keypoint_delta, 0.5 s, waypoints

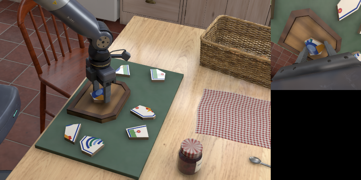R -87 791 953, 1 100 1, 58 1 -82, 58. Base. Camera 849, 2 63 78, 100 -3 0

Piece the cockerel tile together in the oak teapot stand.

R500510500504499494495499507 B500500500
